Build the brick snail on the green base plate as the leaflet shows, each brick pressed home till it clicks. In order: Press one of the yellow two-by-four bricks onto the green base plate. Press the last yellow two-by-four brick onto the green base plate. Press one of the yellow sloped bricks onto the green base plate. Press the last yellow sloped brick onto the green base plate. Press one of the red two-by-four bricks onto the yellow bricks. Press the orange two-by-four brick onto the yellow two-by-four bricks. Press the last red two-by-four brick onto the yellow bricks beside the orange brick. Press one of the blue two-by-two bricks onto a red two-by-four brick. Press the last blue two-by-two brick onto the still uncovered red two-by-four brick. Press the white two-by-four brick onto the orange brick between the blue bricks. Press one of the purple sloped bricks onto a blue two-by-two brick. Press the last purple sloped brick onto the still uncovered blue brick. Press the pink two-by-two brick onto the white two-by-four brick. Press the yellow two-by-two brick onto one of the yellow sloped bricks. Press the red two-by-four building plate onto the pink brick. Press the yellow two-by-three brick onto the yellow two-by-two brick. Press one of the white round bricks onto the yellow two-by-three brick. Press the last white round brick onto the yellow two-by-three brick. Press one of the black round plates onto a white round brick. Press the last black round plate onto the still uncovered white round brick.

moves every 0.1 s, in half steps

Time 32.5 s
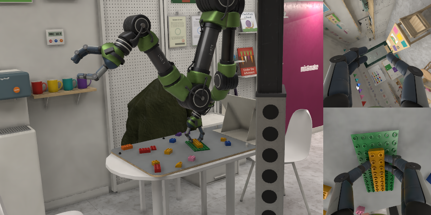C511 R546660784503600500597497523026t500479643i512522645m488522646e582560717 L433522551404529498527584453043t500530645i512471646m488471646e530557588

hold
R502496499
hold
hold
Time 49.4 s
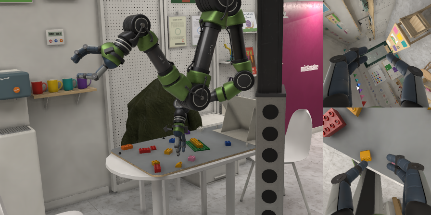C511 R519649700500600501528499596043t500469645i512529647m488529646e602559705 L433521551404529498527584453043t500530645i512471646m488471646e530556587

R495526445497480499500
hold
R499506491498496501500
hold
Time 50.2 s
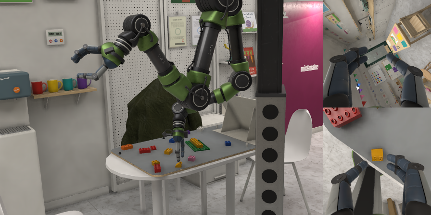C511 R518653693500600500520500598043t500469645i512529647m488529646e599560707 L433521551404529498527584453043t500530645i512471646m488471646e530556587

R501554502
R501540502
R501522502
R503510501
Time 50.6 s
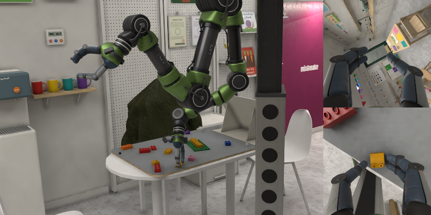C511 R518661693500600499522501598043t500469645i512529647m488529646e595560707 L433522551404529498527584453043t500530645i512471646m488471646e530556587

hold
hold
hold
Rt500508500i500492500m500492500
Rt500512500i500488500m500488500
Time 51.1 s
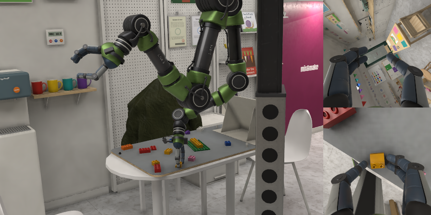C511 R518661693500600499522501598041t500471645i512528647m488528646e595560707 L433521551404529498527584453043t500530645i512471646m488471646e530556587

Rt500503500i500499500m500499500
Rt500505499i500495499m500496499
Rt500511496i500492497m500492497
Rt500518494i500485496m500485496
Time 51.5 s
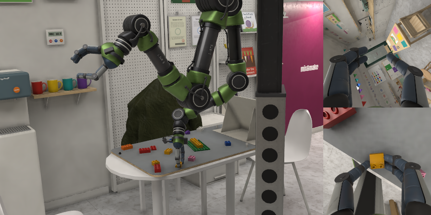C511 R518661693500600499522501598028t500478645i512523646m488523646e595560707 L433521551404529498527584453043t500530645i512471646m488471646e530556587

R505488509500498500500t500516494i500486496
R512468521500494500500
R522452540500478500500
R536450563503452501500
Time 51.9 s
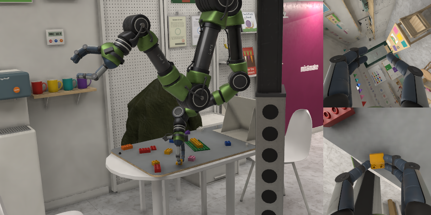C511 R519657696500600499518501598026t500479645i512522646m488522646e598560707 L433522551404529498527584453043t500530645i512471646m488471646e530556587

R544458581503428501500
R551470593502416499500
R555478598502410499500
R556484600503408498500
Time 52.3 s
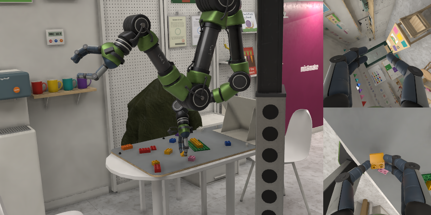C511 R526651710499600500475499597026t500479645i512522646m488522646e598560704 L433521551404529498527584453043t500530645i512471646m488471646e530556587

R557486599503408498500
R558490600503408498500
R557492601503408498500
R557494601502408499500
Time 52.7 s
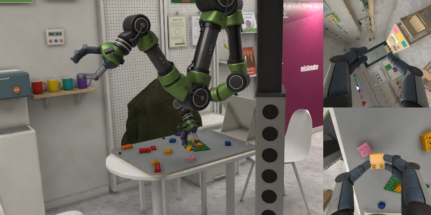C511 R535650726497600501431497572026t500479645i512522646m488522646e595560702 L433521551404529498527584453043t500530645i512471646m488471646e530556587

R557496601502408499500
R558498600503408498500
R558500600503408498500
R558504600503408498500
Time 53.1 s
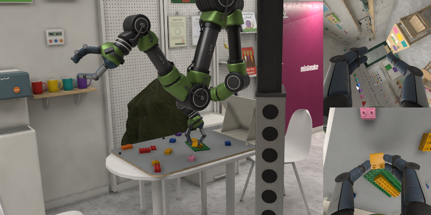C511 R544649742496600500404496529026t500479645i512522646m488522646e594560701 L433521551404529498527584453043t500530645i512471646m488471646e530556587

R554508593502414499500
R546514580502422499500
R534516556502440499500
R520512533
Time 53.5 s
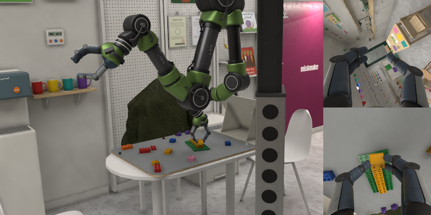C511 R551651756496600498401496485026t500479644i512522646m488522646e593560700 L433521551404529498527584453043t500530645i512471646m488471646e530556587

hold
hold
R504500502503498501500
R503500501
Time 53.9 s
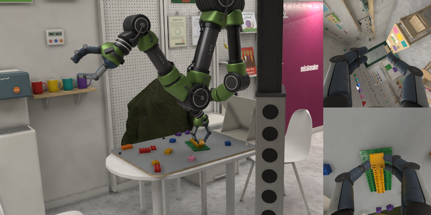C511 R552652758497600499402496478026t500479644i512522646m488522646e593560700 L433521551404529498527584453043t500530645i512471646m488471646e530556587

hold
hold
R502508499500498500500
R503516498499496498500
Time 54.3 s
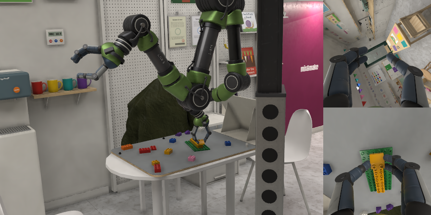C511 R552652758497600499403496478026t500479644i512522646m488522646e593560699 L433521551404529498527584453043t500530645i512471646m488471646e530556587

R503524498
R503528501
R501526502
R502522503
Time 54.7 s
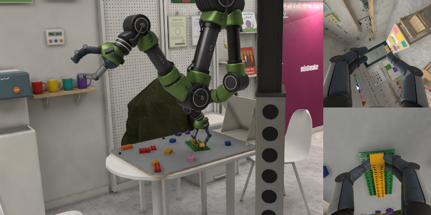C511 R553656757497600499403497477026t500479644i512522646m488522646e592560701 L433521551404529498527584453043t500530645i512471646m488471646e530556587

R500516504
R501512502
R503512501
R502514499
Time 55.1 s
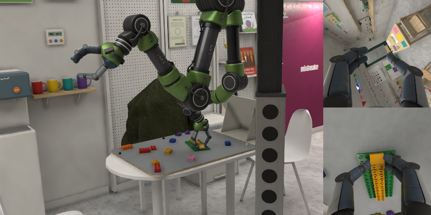C511 R552659758497600499403497476026t500479644i512522646m488522646e591560702 L433521551404529498527584453043t500530645i512471646m488471646e530556587

R503516498
R503522498
R503526498
R503528498
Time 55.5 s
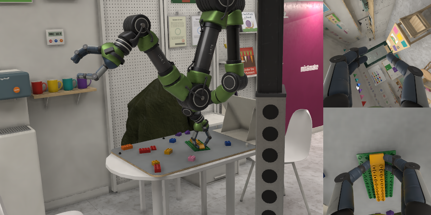C511 R552659758497600499403497476026t500479644i512522646m488522646e590560702 L433522550404529498527584453043t500530645i512471646m488471646e530556588

R503528498
R503522498
R503512498
R503502498
R503500498
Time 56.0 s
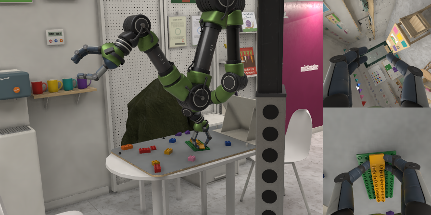C511 R552660758497600499403497476026t500479643i512522646m488522646e590561702 L433522551404529498527584453043t500530645i512471646m488471646e530556588

hold
hold
hold
hold
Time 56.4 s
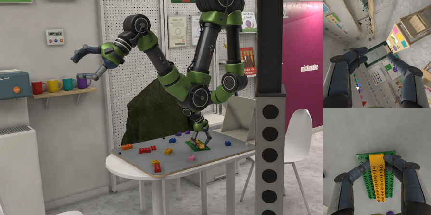C511 R552660758497600499403497476026t500479644i512522646m488522646e591561702 L433521551404529498527584453043t500530645i512471646m488471646e529556587

R503502501
R501500502
R501500502497498502500
R504502502496498505500
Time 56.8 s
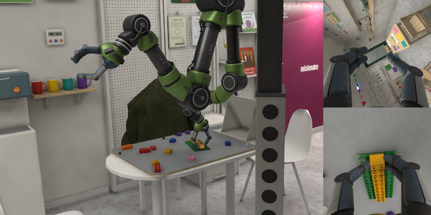C511 R552659758497600498403497476026t500479644i512522646m488522646e590561702 L433521551404529498527584453043t500530645i512471646m488471646e530556587

hold
hold
R503502501498500501500
hold
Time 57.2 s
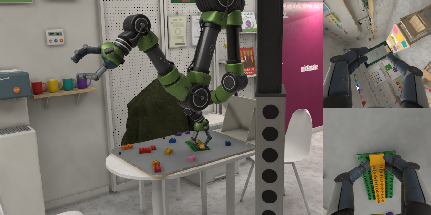C511 R552659758495600497403495476026t500479644i512522646m488522646e591560702 L433521551404529498527584453043t500530645i512471646m488471646e530556587

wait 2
Rt500507498i500493498m500493498
Rt500499500i500499500m500499500
Rt500498500i500501500m500501500
Rt500497500i500503500m500503500
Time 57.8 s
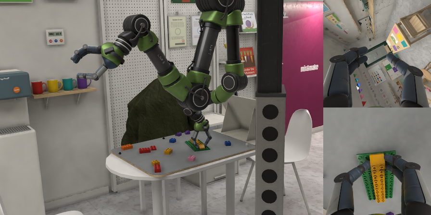C511 R552659758495600497403495476029t500477644i512523647m488523647e591560702 L433521551404529498527584453043t500530645i512471646m488471646e530556587

Rt500497500i500504500m500504500
Rt500494501i500506500m500506500
Rt500492502i500504500
Rt500491502m500503500
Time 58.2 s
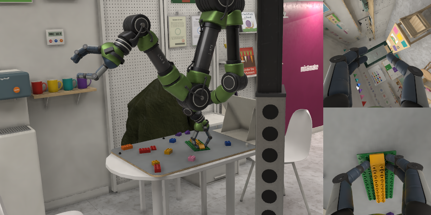C511 R552660758496600497403495476037t500474644i512529647m488529647e590560702 L433521551404529498527584453043t500530645i512471646m488471646e530556587

Rt500491502
Rt500498500
R501498502
R503492501t500502500
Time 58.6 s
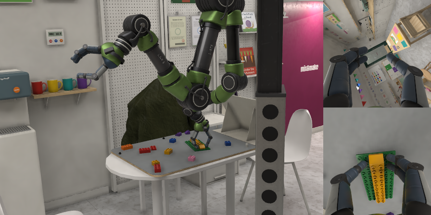C511 R553660758496600496403495476044t500468645i512529647m488530647e590560702 L433521551404529498527584453043t500530645i512471646m488471646e530556587

R502490499
R502492499
hold
hold
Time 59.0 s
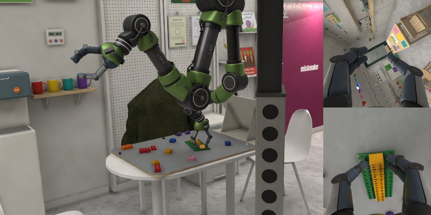C511 R552658758495600496403495476043t500469646i512529647m488530647e591560702 L433521551404529498527584453043t500530645i512471646m488471646e530556587

hold
R502498499504500495500
R503498498506500491500
R503498498506500491500
hold
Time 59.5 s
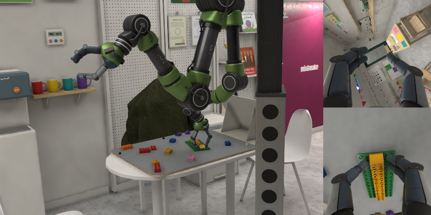C511 R553658758499600499403499476043t500469646i512529647m488530647e591560702 L433521551404529498527584453043t500530645i512471646m488471646e530556587

hold
hold
hold
Rt500509500i500491500m500491500
Rt500502500i500498500m500498500
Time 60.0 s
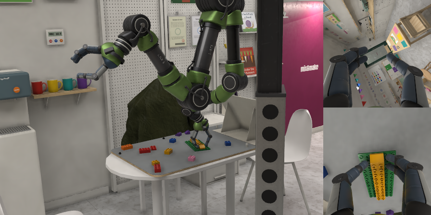C511 R553658758500600500403500476036t500473646i512526647m488526647e591560702 L433521551404529498527584453043t500530645i512471646m488471646e530556587

Rt500508498i500494499m500494499
Rt500505500i500494500m500495500
Ri500495500
Rt500498501i500499500m500496500
